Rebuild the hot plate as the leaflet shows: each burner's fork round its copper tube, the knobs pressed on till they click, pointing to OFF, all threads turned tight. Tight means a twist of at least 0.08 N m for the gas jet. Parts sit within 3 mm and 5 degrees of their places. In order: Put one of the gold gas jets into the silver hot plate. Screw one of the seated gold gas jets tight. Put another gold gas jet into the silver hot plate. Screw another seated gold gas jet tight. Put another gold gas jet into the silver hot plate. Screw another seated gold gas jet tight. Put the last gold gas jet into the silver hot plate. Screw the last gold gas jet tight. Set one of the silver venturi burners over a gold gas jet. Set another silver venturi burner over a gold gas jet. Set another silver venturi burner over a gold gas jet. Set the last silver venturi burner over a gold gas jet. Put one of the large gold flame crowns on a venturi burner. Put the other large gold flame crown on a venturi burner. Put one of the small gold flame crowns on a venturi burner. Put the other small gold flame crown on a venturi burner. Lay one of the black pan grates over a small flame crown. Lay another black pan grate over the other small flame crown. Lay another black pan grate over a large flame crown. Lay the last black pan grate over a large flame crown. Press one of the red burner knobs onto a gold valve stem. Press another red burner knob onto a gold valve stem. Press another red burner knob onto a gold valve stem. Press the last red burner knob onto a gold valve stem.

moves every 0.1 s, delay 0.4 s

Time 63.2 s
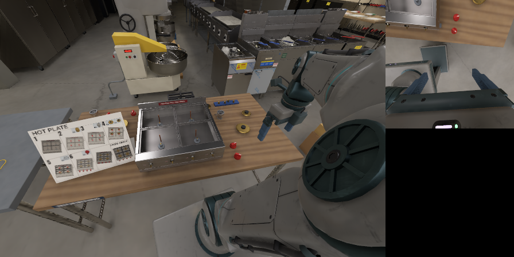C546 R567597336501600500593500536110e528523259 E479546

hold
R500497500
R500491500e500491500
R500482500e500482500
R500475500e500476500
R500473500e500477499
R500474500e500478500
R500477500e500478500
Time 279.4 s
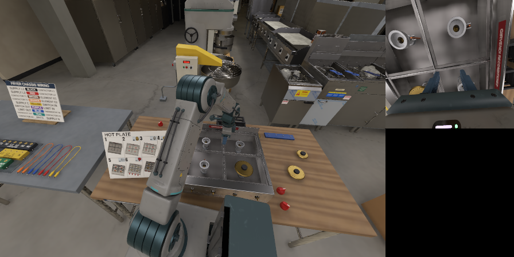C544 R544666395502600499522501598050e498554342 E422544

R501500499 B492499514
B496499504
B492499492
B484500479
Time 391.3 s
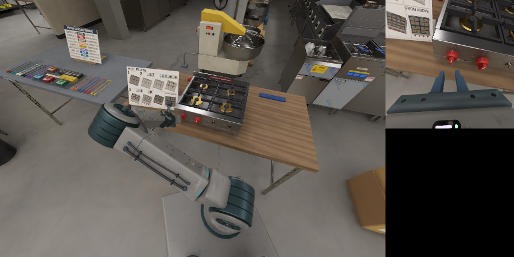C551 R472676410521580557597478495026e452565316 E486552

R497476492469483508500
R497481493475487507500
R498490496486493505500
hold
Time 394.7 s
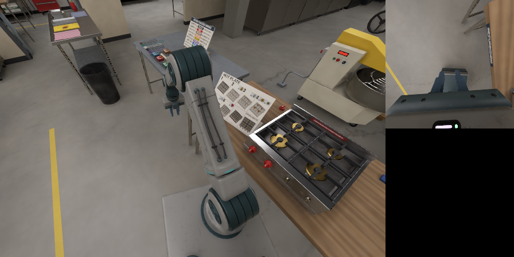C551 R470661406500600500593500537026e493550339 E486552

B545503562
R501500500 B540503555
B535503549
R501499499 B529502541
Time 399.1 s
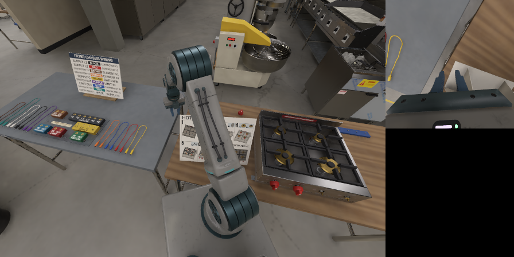C551 R470661406500600500593500537026e493550339 E486552

hold
hold
hold
hold
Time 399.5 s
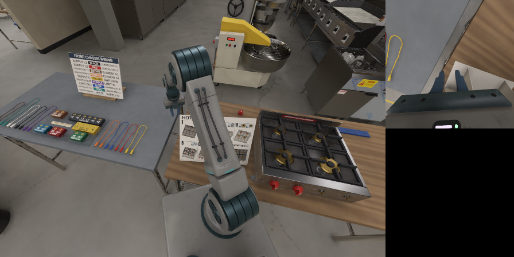C551 R470661406500600500593500537026e493550339 E486552

B500500500 E497500
E480495
E450488
E415480
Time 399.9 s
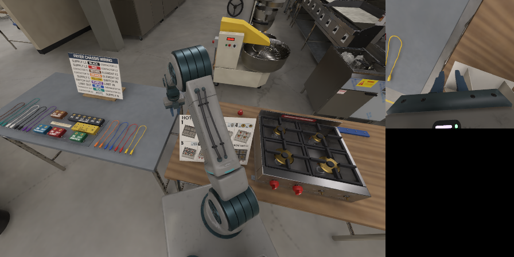C551 R470661406500600500593500537026e494550339 E486552

E388475
E379473
E389475
E418481
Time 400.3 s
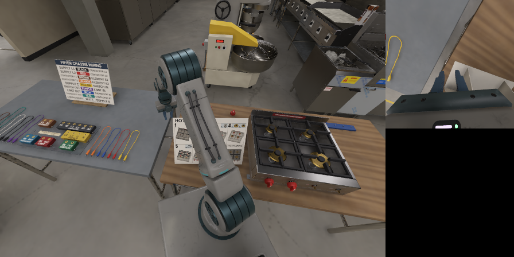C549 R445662400500600500587500550026e478550337 E477550

hold
hold
hold
hold
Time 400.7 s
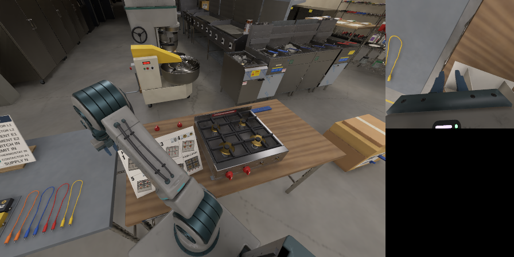C543 R376664360500600500555500583026e433552318 E451544

hold
hold
hold
R504506522503486500500
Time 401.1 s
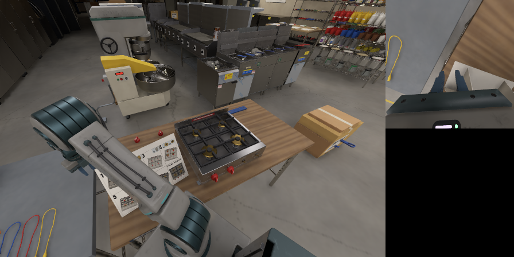C542 R366664350500600500549500587026e427553313 E447543

R508512545506473499500
R512516559508465498500
R511516558508465498500
R511515557508465498500
R511515558508465497500
R511515559508465495500
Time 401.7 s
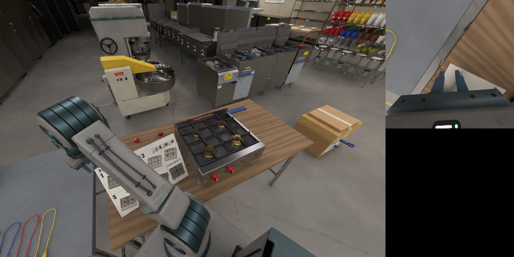C542 R368667362500600505527495596026e427556320 E447543

R510515557508465494500
R510515557508465493500
R511515557508465493497
R512515557509466492497
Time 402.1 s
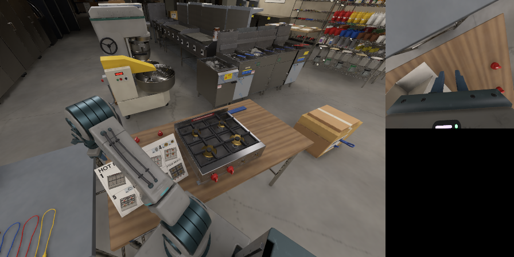C542 R373674385499599516478485596026e429564333 E447543

R511515557509466491500
R511515557509467490500
R511515557508467489500
R511515557508467488500
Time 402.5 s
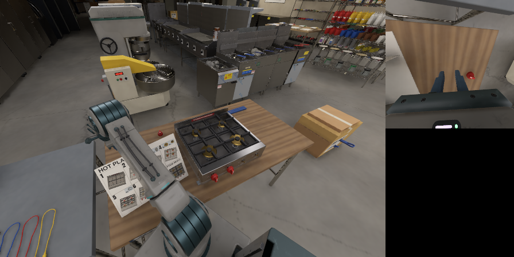C542 R378680407500597525434481573023e432574345 E447543

R510516555508468488500
R508520546507474490500
R506522534506481492500
R503515518504489496500
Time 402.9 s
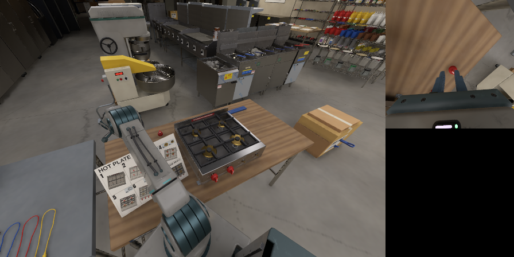C542 R382686430500594535406487533023e436589355 E447543

hold
hold
R499500500500500500500
R499501500
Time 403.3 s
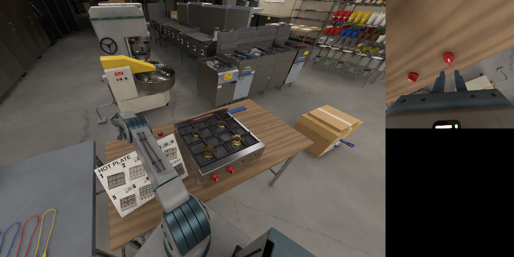C542 R386694447500590543400500500023e438605360 E447543

hold
R500506501500499500500
R499519503500498500500
R498529504500497499500
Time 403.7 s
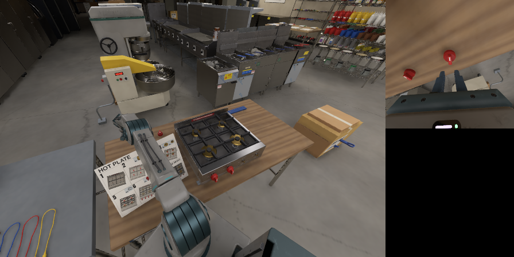C542 R386694448499590543400500498023e438605361 E447543

R499531503
R499524501
R500517500
R500509500
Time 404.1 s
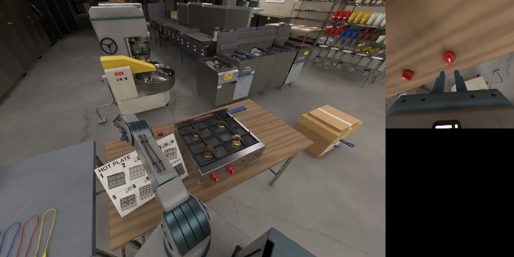C542 R386699449498590543400500496023e437612361 E447543

hold
hold
R499499500500500500477
hold
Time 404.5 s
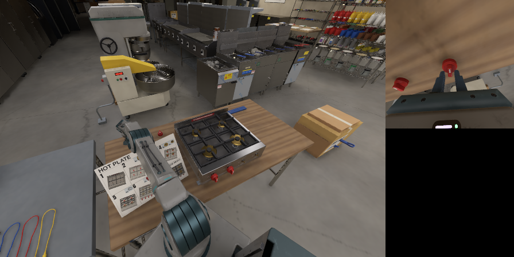C542 R385708449498590543400501495023e437619361 E447543

R500500500
hold
hold
hold
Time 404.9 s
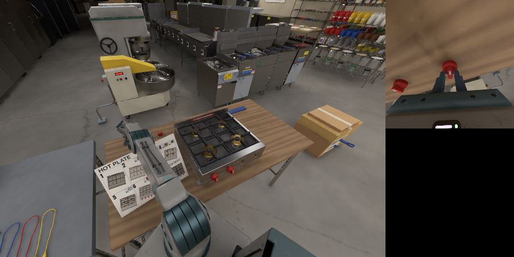C542 R385708449498590543400501495011e436620361 E447543

hold
hold
hold
R500499499
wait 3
R500479500499501501500
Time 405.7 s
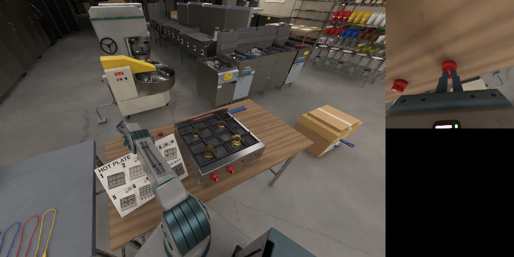C542 R385708449498590543400501495011e437619361 E447543

R500457500498502501500
R500437500498503500500
R502436498496504500500
R503433498496504500500
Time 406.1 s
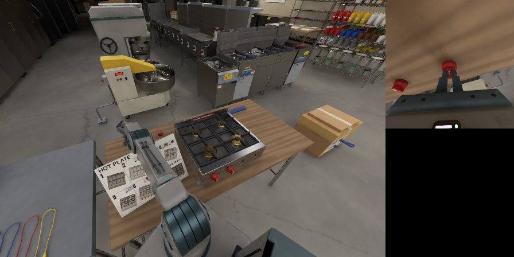C542 R385707449498590543400501495011e437617361 E447543

R508434497495505500500
R520439494492508501500
R534448491489512502500
R550459488487515503500
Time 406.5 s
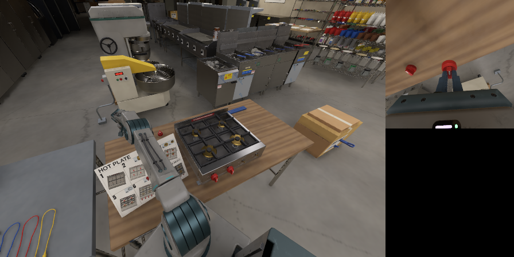C542 R386681449500592539400500500011e439600361 E447543

R557469485486516503500
R562478484485517504500
R563484484485518505500
R565489484485518506500
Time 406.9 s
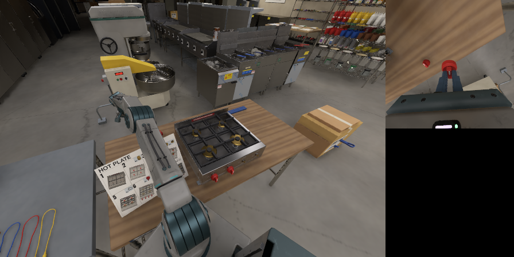C542 R398659445502596527401498515011e448583361 E447543

R565492484486518507500
R565495484486518507500
R565497485487518508500
R564499485488518509500
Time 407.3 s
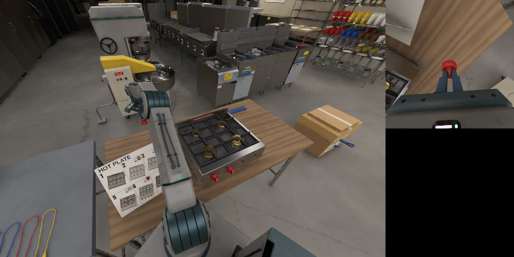C542 R422652439499600508408496538011e466569361 E447543

R564500484489519510500
R563499483490519510500
R563499483490519510500
R562499483491519511500
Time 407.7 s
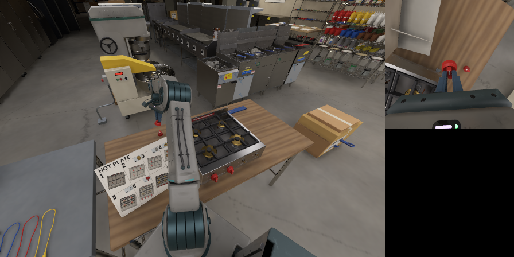C542 R448651432488599493421495561011e485562359 E447543

R561499482492519511500
R560499480493519512500
R560499479493520512500
R560499478494521512500
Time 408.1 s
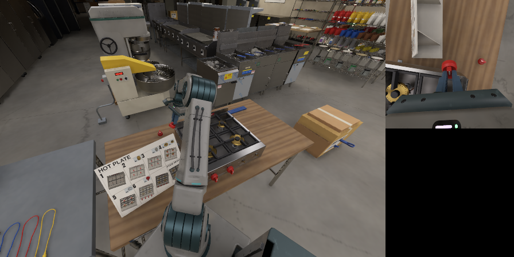C542 R473650425471594485441494580011e505558355 E447543

R559498477496521512500
R558498475497521513500
R558498474497521513500
R557498473498522513500
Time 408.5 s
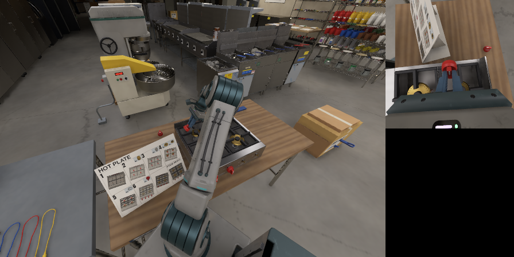C542 R497650416452587488467494594011e523555347 E447543

R556498471499522512500
R555498468500523511500
R555498467501523511500
R554499466502523511500
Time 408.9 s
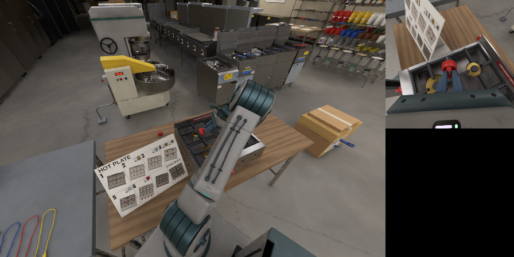C542 R520649406435576503497494600011e538554334 E447543

R553499464502523510500
R552501463503524510500
R552503463504524509500
R553508463504525509500
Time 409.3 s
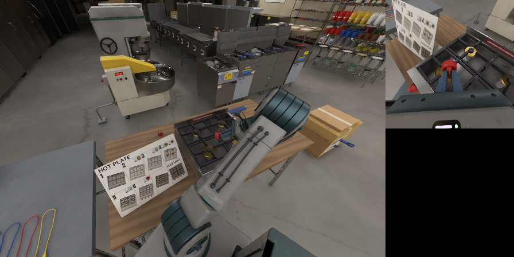C542 R542649392429565526530495595011e550553319 E447543

R553513464504525508500
R551523465505525507500
R546532469505524506500
R534546478504520505500
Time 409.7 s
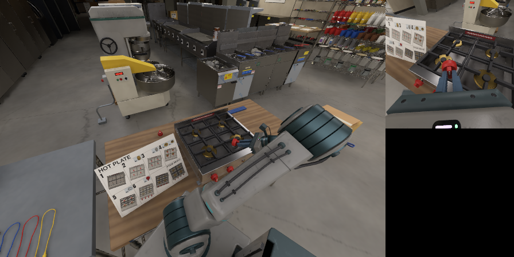C542 R563650377435554552561497579011e559554302 E447543

R521557487502515503500
R509564496502511501500e527547494
R503563501501508501500
R495549511500505500500
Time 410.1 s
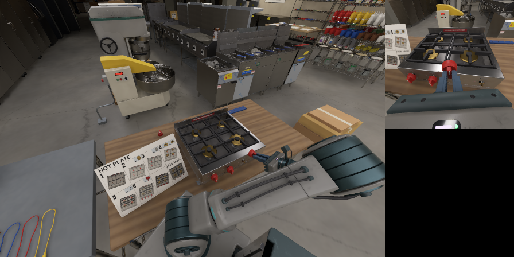C542 R580662365451545574583499556011e569564289 E447543

R491530520500503500500
R491513517500502500500
hold
R500500500
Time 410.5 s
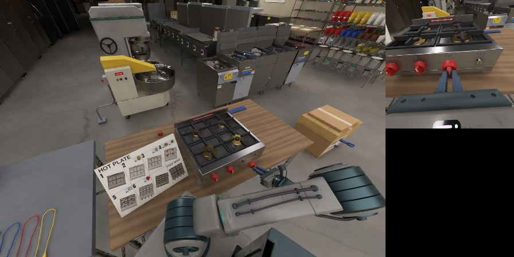C542 R582686365459543581589500546011e578583288 E447543

hold
hold
hold
R497502502499500499500
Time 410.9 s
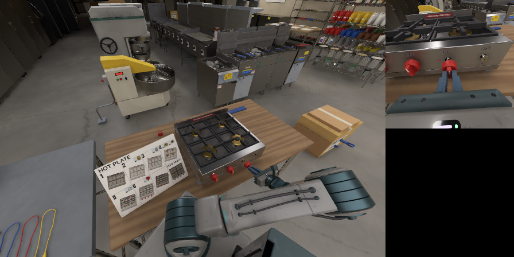C542 R580690369460543581590499544011e580586290 E447543

R495504505498500499500
R494503508
R495501508
R495500507
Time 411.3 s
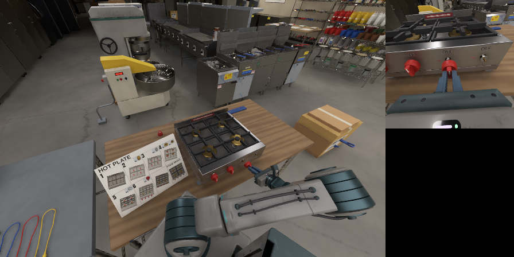C542 R580690370461543581590499544011e579586290 E447543

R496500506
R498500504
hold
hold
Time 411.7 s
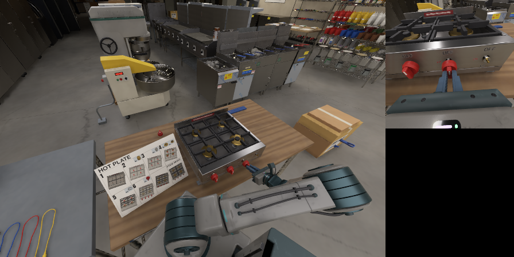C542 R578691373461544580590499544011e579586292 E447543

R498500504
R496500508
R494500511
R493500514
R492500514
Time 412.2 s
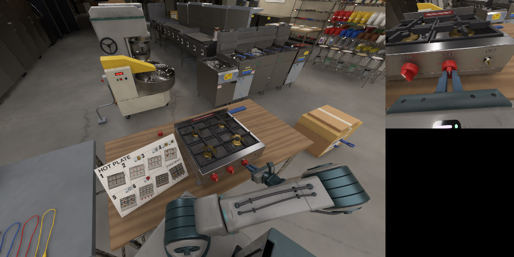C542 R577691374461544581590499544011e579586293 E447543

hold
R493500514
hold
hold
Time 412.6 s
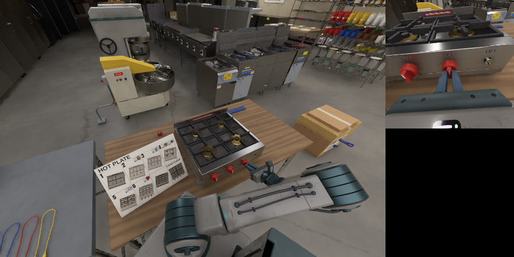C542 R577690375461545580590500544011e579586294 E447543

R495500510
R497500505
R499500501
R501500497
R501500496
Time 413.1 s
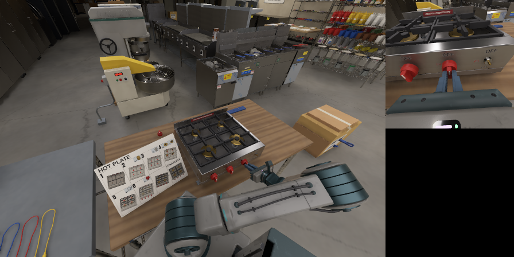C542 R577690375461545580590500544011e579585294 E447543

R501500496
R501500496
R501500496
hold
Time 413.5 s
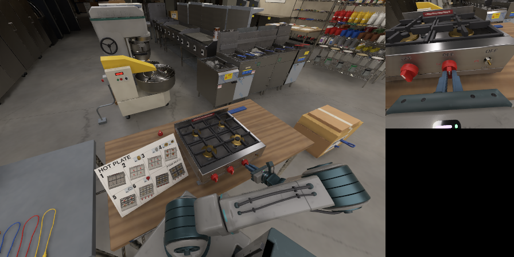C542 R578691373461545581590500543011e579585292 E447543

R502500496500500500515
hold
hold
R499500500
